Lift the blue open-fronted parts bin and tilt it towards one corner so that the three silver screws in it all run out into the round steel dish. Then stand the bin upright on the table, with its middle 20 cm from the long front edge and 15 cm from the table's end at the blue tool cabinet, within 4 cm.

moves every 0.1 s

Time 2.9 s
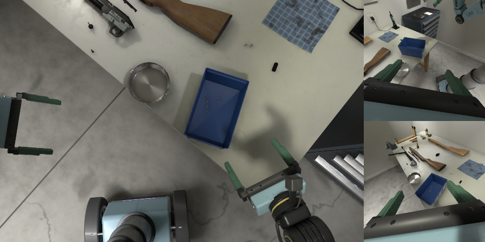C582 R538683260463555575589499545110e565713175 L424689272584554495481520404110e338698224

R500500500500500500494
R501506505499502500500
R501515512498506500494
R502525520497510501500
R504534527496514501493
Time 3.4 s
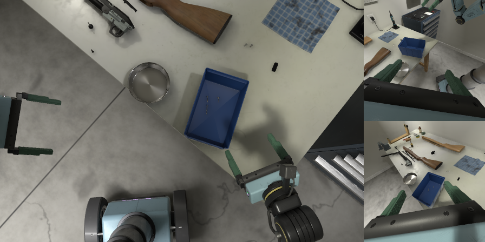C582 R539692266471558576594501535092e565714174 L424689272584554495481520404110e338698224

R505540530495516501500
R506541531495516500494
R507540530495517500500
R507540529495517501494
R507541528494517501500
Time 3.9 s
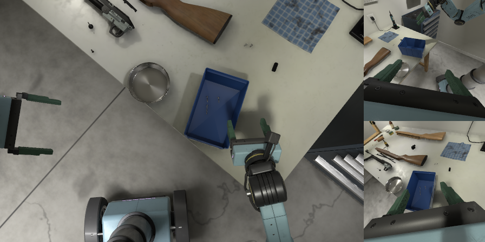C582 R542715282494566575600503505079e563717178 L424689272584554495481520404110e338698224

R507541526494517501494
R508540525495517501500e485514523
R509540524495517501494e481516524
R508536521495516501500e481513523
R507530517496513500493e484510519
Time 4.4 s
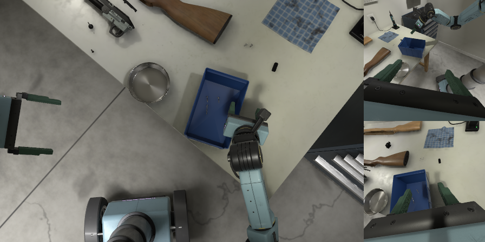C582 R546736295515573566597503474061e555723190 L424689272584554495481520404110e338698224

R505523513497509500500
R503517509
R502510506
hold
hold
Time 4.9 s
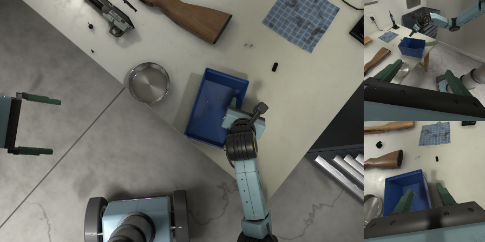C582 R547742299519574564595502469060e551725194 L424689272584554495481520404110e338698224

R500502501
R502512506
R504523513
R505529517
R505529517500500500484
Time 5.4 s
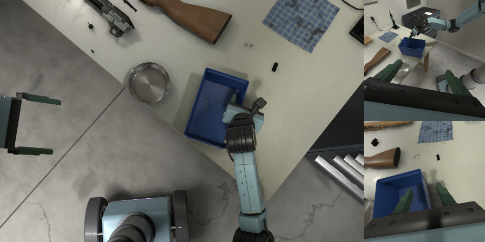C582 R548751303519574564595502469060e549727196 L424689272584554495481520404110e338698224

R504523513
R503516509
R502507505
hold
hold
R500501499500500501460
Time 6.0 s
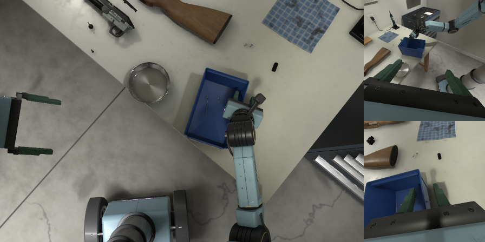C582 R550758308519574564595502469044e547728199 L424689272584554495481520404110e338698224

R500501500500500501460
R500500500500500500460
R500499500500500499472
R500500500
hold
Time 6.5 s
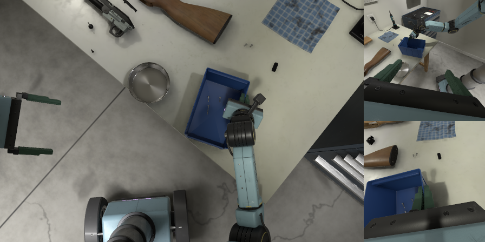C582 R550758308519574564595501469003e547728199 L424689272584554495481520404110e338698224

hold
hold
R499491500501496500500
R498481501501491499500
R497475502502487499500
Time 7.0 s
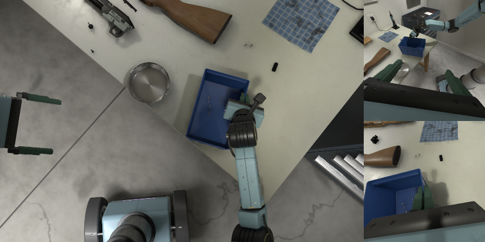C582 R549756308517574565596501474003e549726198 L424689272584554495481520404110e338698224

R495475501502485498500
R494478501502484497500
R494479502503483497500
R493480502503483498500
R493480502503484497500
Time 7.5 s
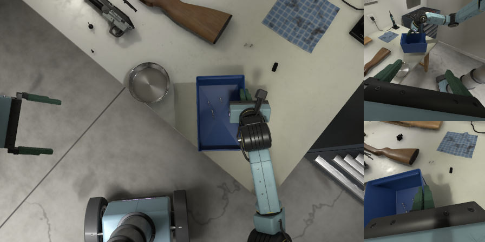C582 R547744309501570571600496503003e559718197 L424689272584554495481520404110e338698224

R492480502504484497500
R491480502504484497500
R491480502505484497500
R490480502505485497500
R490482502504487498500
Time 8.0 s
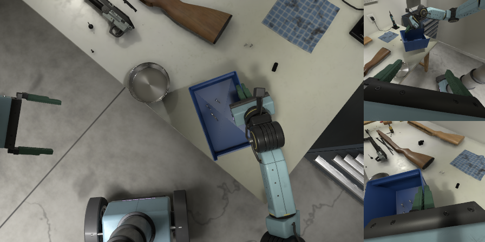C582 R542733310481564574593487535003e565710197 L424689272584554495481520404110e338698224

R492485502504490499500
R496492500502495500500
R499497499500498500500
hold
hold
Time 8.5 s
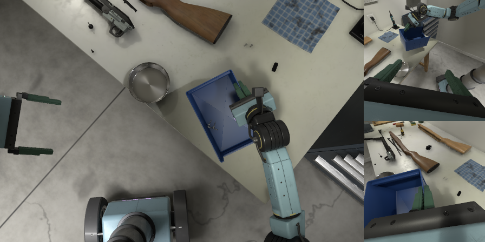C582 R540729310475562574588484544003e566708197 L424689272584554495481520404110e338698224

R495496501501497500500
R488492503503493499500
R482487505506489498500
R477484506508486498500
R473481507510486498500
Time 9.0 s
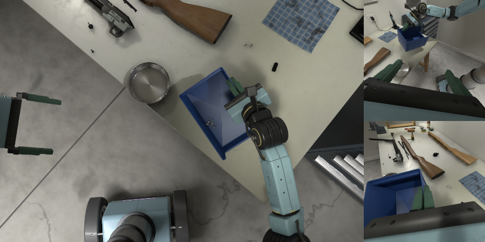C582 R532724313465556575580477555003e565708199 L424689272584554495481520404110e338698224

R470481507511487499500
R468479508512488499500
R465479509513490499500e486511512
R463479511515491499500
R462480511516493500500
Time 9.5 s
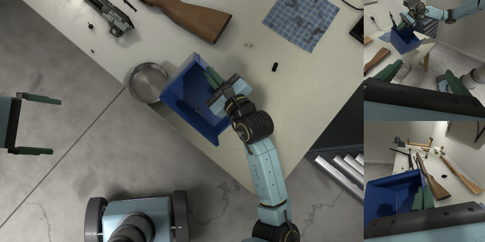C582 R514713318450538578566459563003e559713205 L424689272584554495481520404110e338698224

R461482511516495501500
R460483512516496501500
R459485512517497501500
R460489512517498501500
R460492512517499500500
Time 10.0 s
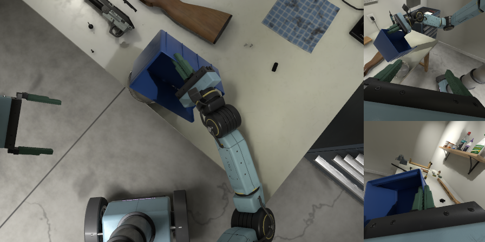C582 R493705324444513582562442553003e546721212 L424689272584554495481520404110e338698224

R460494512517499500500
R459498512517500500500
R459501512516501499500
R464502510514501499500
R472504508511501499500e511474525
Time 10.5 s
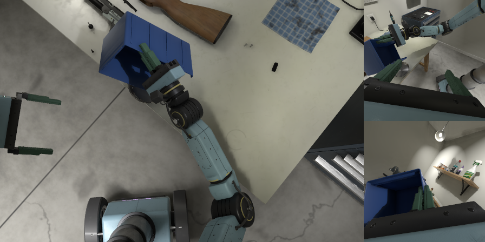C582 R468704331444485581562427529003e535723221 L424689272584554495481520404110e338698224

R479507508510502498500e508475524
R478508508510502498500e493486521
R474509508511501498500e482494519
R476507506510501498500e479497515
R482506504507501499500
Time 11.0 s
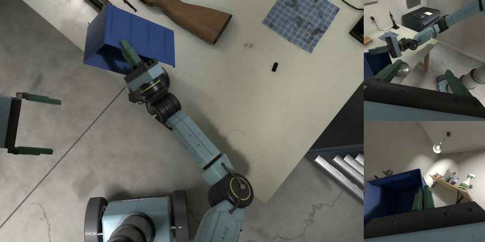C582 R455708334445470578560421512003e530716232 L424689272584554495481520404110e338698224

R490503502504501499500
hold
R500499500501500500500
hold
hold
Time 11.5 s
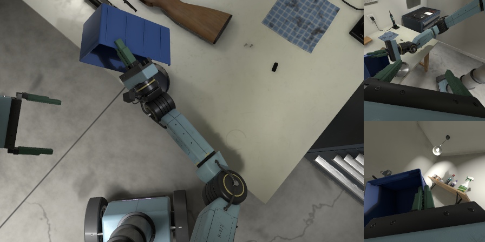C582 R453709335445468577560420509003e527715233 L424689272584554495481520404110e338698224

R500504490507501498500
R499508479514502497500
R497511473516503497500
R496509472517503497500
R494510472516502497500
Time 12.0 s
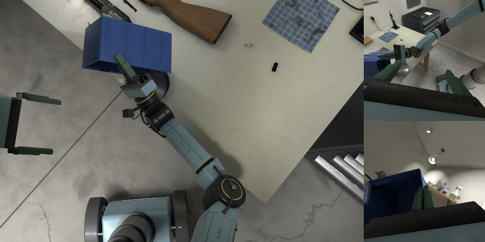C582 R452714324446454571556418489003e527720229 L424689272584554495481520404110e338698224

R494509475515502497500
R495508478513503497500
R495507480512503497500
R495507482511502498500
R495506485510502498500
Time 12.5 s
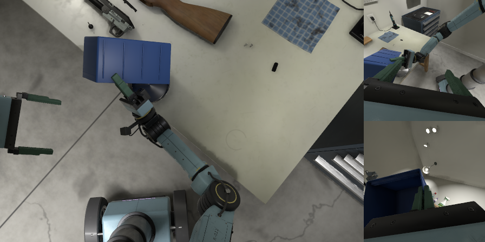C582 R449719312446441561551420467003e524725225 L424689272584554495481520404110e338698224

R495506487509502498500
R496507487509502498500
R496507487509501498500
R495507488509501498500
R495505489508502498500
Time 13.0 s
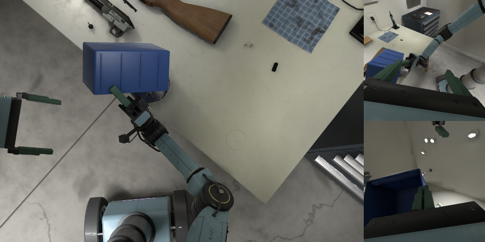C582 R447723305446434552547425454003e520727224 L424689272584554495481520404110e338698224

R496504490507502498500
R497504492507501499500
R498503494506501499500
hold
hold
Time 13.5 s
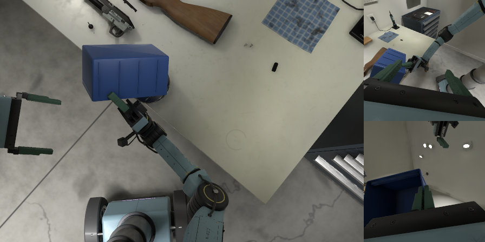C582 R446725301446431548544428446003e517728224 L424689272584554495481520404110e338698224

hold
hold
R506490500498502501500
R515480499494504502500
R525473498491506503500
R531471497488507505500
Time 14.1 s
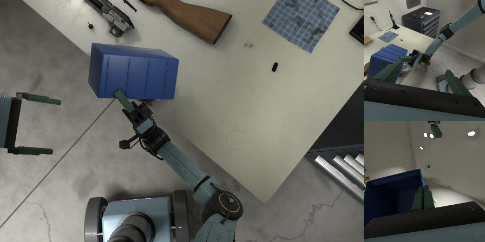C582 R454717301452437561542423453003e527729218 L424689272584554495481520404110e338698224

R534474497487507506500
R535479496488507507500
R537485496489508507500
R539490495489508507500
R540493495489508508500
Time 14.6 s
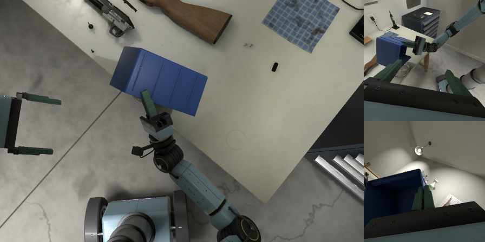C582 R474709300471452583547417469003e539731201 L424689272584554495481520404110e338698224

R541495495489509509500
R542496495489509509500
R543496495489509509500e509500476
R543492495490509510500e515494483
R543489494490509510500
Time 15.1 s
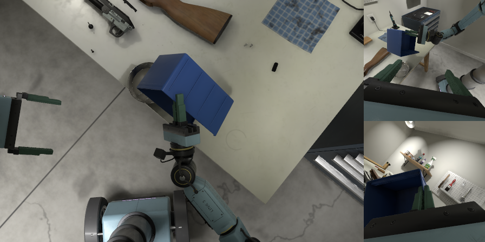C582 R496707298492469595556420479003e545732186 L424689272584554495481520404110e338698224

R544489494490509510500
R544490494491509511500
R544492495491510511500
R544495495491510511500
R545498494492510511500
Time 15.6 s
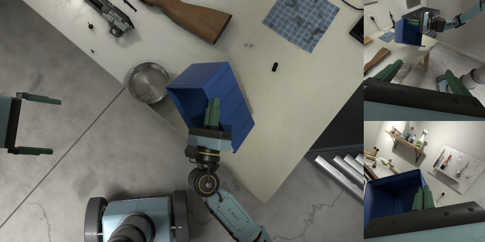C582 R523703295515493599570430484003e558721182 L424689272584554495481520404110e338698224

R545500493492510511500e516483492
R544502493491511511500e514485493
R543504494491511511500e512485494
R542506494492511511500e510486494
R542508493492512512500e508489494
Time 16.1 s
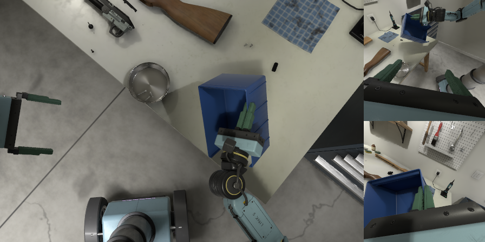C582 R547706291534516593580443480003e567712178 L424689272584554495481520404110e338698224

R541510493493512512500e506491495
R539511493493511512500e504493495
R538513493493511512500e503495495
R537514493494511513500e501497497
R536517493494511513500e500500498
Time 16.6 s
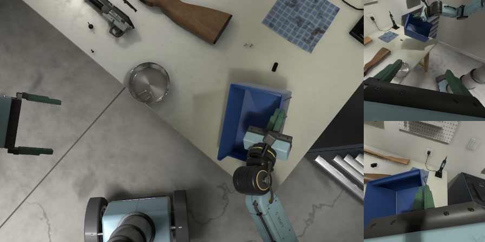C582 R568714287546538580586460469003e569708175 L424689272584554495481520404110e338698224

R534519493494511513500e499501499
R532522493495511514500e498503500
R529524494496511514500e497504501
R527527494497511514500e496506502
R525529494497511515500e496506503
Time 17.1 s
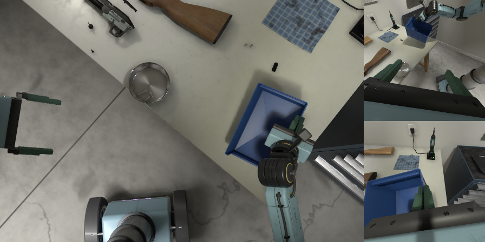C582 R585728284549558565586480453003e568710175 L424689272584554495481520404110e338698224

R523532494497510515500e495507504
R522533495498510515500e494508505
R520537495499511515500e492510507
R519538495499510515500e492510507
R517534496500506510500e494508505
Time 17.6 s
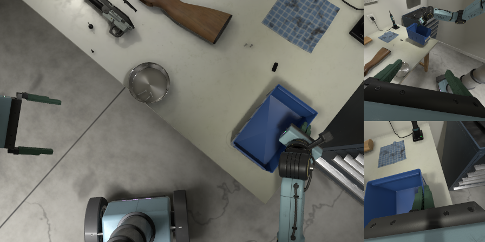C582 R595746281544572554579499439003e564715177 L424689272584554495481520404110e338698224

R515528497500503505500e496505503
R509522498e497504502
R503516499e497503502
R500510499e497503501
R499506499
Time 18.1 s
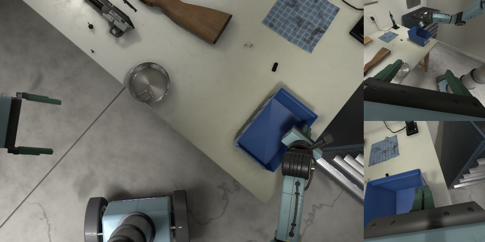C582 R600758281543573553577501437003e562718178 L424689272584554495481520404110e338698224

R499503500500500502500
hold
hold
hold
R500500500501500499517
hold
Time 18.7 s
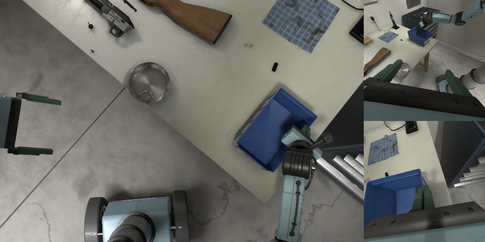C582 R600758280542574552577501437009e562718178 L424689272584554495481520404110e338698224

hold
hold
R499498499500500500535
R496489496
R493477492500500500540
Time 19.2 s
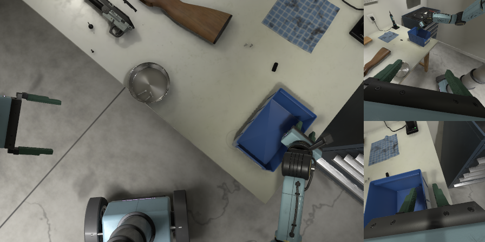C582 R599756280542574553577501437049e562717177 L424689272584554495481520404110e338698224

R489466486500500500534
R486458482500500500540e506492484
R483456479500500500533e504494484
R482459478e503494485
R485467481
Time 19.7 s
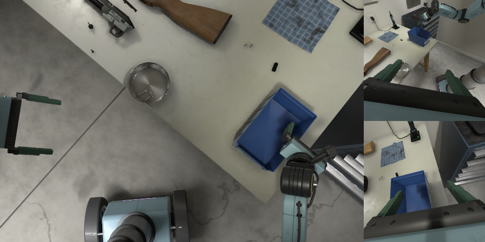C582 R592737271542574553577502437110e565713168 L424689272584554495481520404110e338698224

R489477485
R494489492
hold
hold
hold
